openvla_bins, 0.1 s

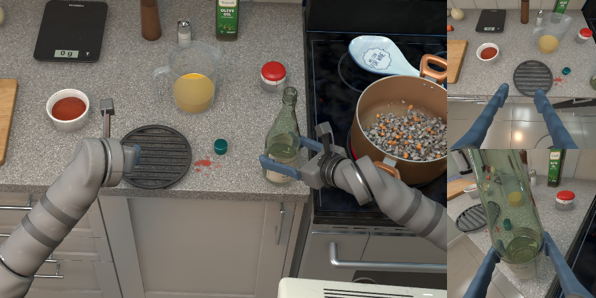R 128 4 1599, -59 -23 77, 73 -55 40, 78. L -212 3 1449, -1 -8 100, 98 18 2, 53. Camera 1394, 2 -57 -82

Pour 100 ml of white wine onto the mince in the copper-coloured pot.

128 128 128 128 128 129 140 118 130 119 136 128 128 109
